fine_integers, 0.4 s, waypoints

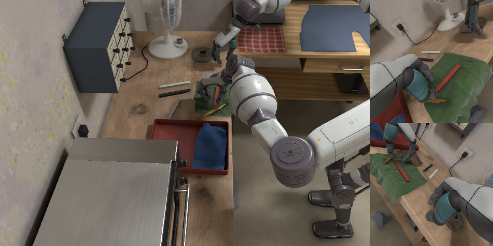R 669 -337 877, 0 -1 -100, 91 42 0, 24, tips 21 36 153, 30 80 155, 6 81 154. L 711 -67 864, -1 1 -100, -91 41 1, 25, tips 21 -35 153, 30 -80 154, 5 -80 154. Base. Camera 700 984 1855, 9 -67 -74, -100 -9 -4
66896,-33652,87696,16859,26493,-94,2390,2126,3628,15305,2995,8048,15468,569,8068,15431,71137,-6663,86444,17103,-26332,-154,2511,2134,-3482,15347,3028,-8027,15424,545,-8038,15394,0,0,0

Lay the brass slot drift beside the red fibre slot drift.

66887,-33664,87631,16861,26497,-109,2433,2132,3576,15387,2992,8055,15466,566,8075,15427,71752,-1603,85894,12950,-28512,-127,2474,2138,-3494,15361,3033,-7974,15399,542,-8047,15390,-12,2,0
